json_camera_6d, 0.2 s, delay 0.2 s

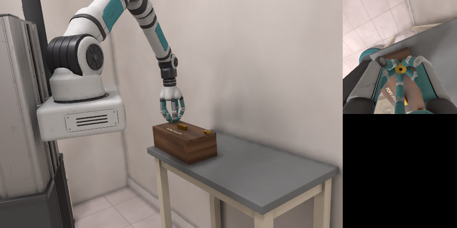R 6 18 1387, 8 97 23, 72 10 -68, 21, tips 0 -17 146, 19 -5 146, 11 17 146, -11 15 147, -16 -4 147. Base. Camera 463, -8 -97 -24
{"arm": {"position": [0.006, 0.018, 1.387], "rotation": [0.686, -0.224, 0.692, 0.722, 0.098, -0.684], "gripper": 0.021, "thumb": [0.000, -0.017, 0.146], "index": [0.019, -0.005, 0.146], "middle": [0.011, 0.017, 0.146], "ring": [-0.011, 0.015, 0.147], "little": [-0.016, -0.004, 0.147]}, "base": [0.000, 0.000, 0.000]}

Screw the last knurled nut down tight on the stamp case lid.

{"arm": {"position": [0.006, 0.018, 1.390], "rotation": [0.996, -0.071, -0.052, -0.034, 0.236, -0.971], "gripper": 0.006, "thumb": [0.001, -0.006, 0.140], "index": [0.001, 0.000, 0.135], "middle": [0.003, -0.001, 0.136], "ring": [-0.002, -0.002, 0.137], "little": [0.000, 0.002, 0.137]}, "base": [0.000, 0.000, 0.000]}
